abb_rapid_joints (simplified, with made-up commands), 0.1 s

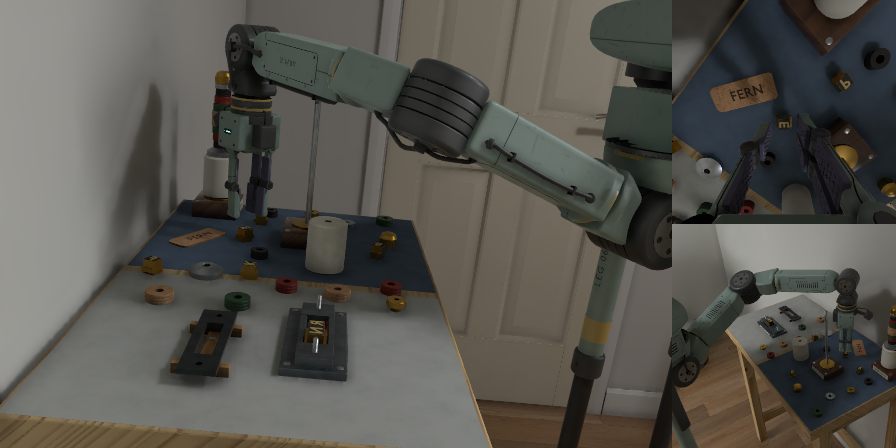R joints 0 113 92 76 67 94 -6, 675 -377 921, 0 0 -100, -94 -34 0, 32. Torso joints 573. Base. Camera 1009 644 1219, -42 -86 -28, -91 41 9
MoveAbsJ [0.2,113.1,92.2,75.7,67.2,93.6,-5.9], v10, fine, tool0;
g_MoveTo 32.3;
Set_torso [572.7];
Set_base [0.0,0.0,0.0];

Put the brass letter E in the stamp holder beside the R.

MoveAbsJ [0.2,113.0,92.4,75.8,67.3,93.4,-6.4], v30, fine, tool0;
